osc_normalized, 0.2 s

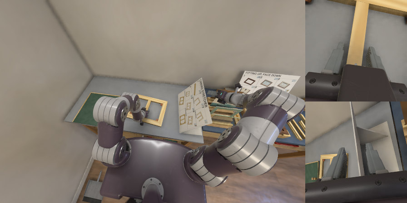R 529 -343 302, 67 40 -63, 5 -87 -50, 40. L 476 147 23, 70 -9 -70, -13 -99 0, 48. Base. Camera 13 10 882, 55 9 -83, 15 -99 0

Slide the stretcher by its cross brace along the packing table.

[0.000, 0.000, 0.000, 0.000, 0.000, 0.000, 0.15, -0.003, 0.002, 0.001, -0.012, -0.001, 0.000, 0.83, 0.000, 0.000, 0.000]
